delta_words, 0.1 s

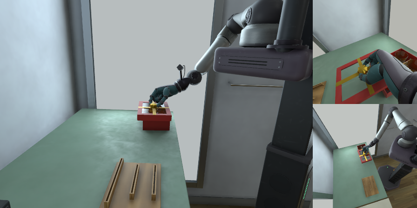R -2 257 901, -46 64 -61, -80 0 60, 17, tips 15 24 124, 16 67 125, 7 45 63, -11 43 56, -22 42 51. Base. Camera 1210, 1 28 96, 100 -3 0

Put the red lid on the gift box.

R right 6 down 2 away 73 tipaway 0 close 15t501517496i502484495m500500500r500500500l500500500 B500500500
